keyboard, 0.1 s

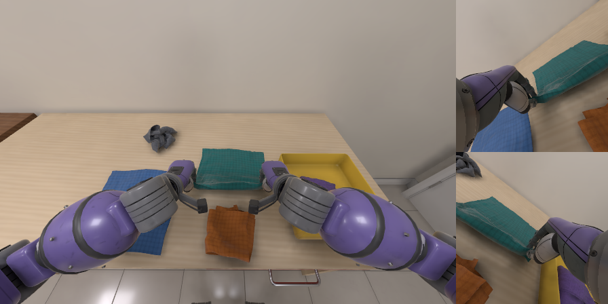R 114 420 243, 0 98 17, 0 -17 98, 0, tips 16 44 122, 21 57 125, 4 54 124, -12 51 121. L -114 418 244, 0 98 17, 0 17 -98, 0, tips 15 -43 121, 20 -58 124, 4 -57 124, -12 -55 122. Base. Head 0 48. Camera 1292, 0 74 67, 100 0 0

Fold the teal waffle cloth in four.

R> a1 r8 w2 i1 L> r7 w2
